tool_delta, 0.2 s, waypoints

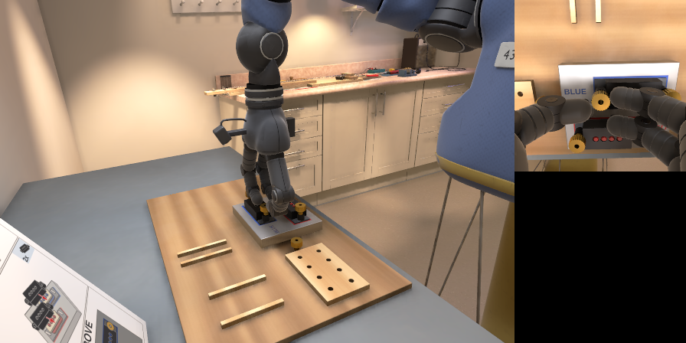R 4 262 509, -1 100 0, -33 0 95, 16, tips 0 -20 158, 15 18 160, -15 18 160. Camera 319, -2 36 93, 100 6 0

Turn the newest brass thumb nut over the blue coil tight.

R501503500500500454501t500500500i500500500m500500500
